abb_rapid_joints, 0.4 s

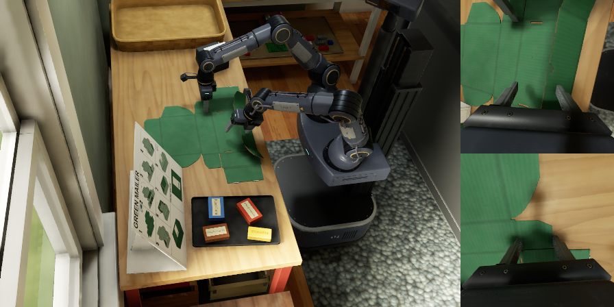R joints -17 48 -17 63 -5 71 8, 596 -160 754, 0 4 -100, -2 -100 -4, 64. L joints -6 28 22 100 -32 44 -46, 498 41 793, 30 -25 -92, -95 -7 -29, 79. Torso joints 283. Base. Camera 858 1285 2152, -17 -63 -76, -98 19 6
T_ROB_R: MoveAbsJ [-17.2,48.2,-17.3,63.3,-5.1,71.4,8.0], vmax, fine, tool0;
T_ROB_R: g_MoveTo 63.6;
T_ROB_L: MoveAbsJ [-5.9,27.9,21.8,100.3,-31.9,43.6,-45.7], vmax, fine, tool0;
T_ROB_L: g_MoveTo 79.1;
Set_torso [282.5];
Set_base [0.0,0.0,0.0];

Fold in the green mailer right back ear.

T_ROB_R: MoveAbsJ [-17.8,47.5,-17.0,62.1,-4.8,73.4,8.3], vmax, fine, tool0;
T_ROB_R: g_MoveTo 62.4;
T_ROB_L: MoveAbsJ [-6.2,28.2,21.2,101.4,-32.9,42.0,-44.8], vmax, fine, tool0;
T_ROB_L: g_MoveTo 80.1;
Set_base [0.0,0.1,0.0];
